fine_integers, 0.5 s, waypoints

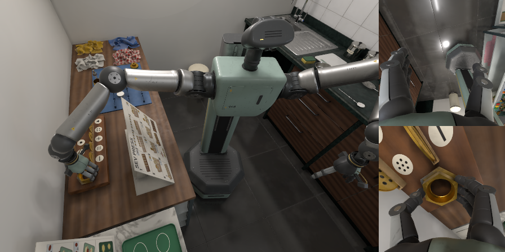R 363 -757 848, -1 1 -100, 22 97 1, 62, tips 0 -43 145, 23 34 147, 0 37 147, -23 36 146. L 435 372 935, 0 0 -100, 0 -100 0, 126, tips 0 76 145, 23 -74 147, 0 -74 147, -23 -74 147. Base. Camera 741 -310 1706, -61 5 -79, 4 100 4
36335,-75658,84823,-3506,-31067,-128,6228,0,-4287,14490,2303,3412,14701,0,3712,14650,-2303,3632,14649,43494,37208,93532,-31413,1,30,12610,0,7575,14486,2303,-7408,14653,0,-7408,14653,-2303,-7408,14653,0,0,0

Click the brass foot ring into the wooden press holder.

36369,-75696,84635,-3509,-31090,-103,4891,0,-4386,14490,2303,3313,14701,0,3612,14650,-2303,3532,14649,43453,37216,93530,-31420,-2,14,12610,0,7575,14486,2303,-7410,14652,0,-7410,14652,-2303,-7410,14652,-58,-33,0
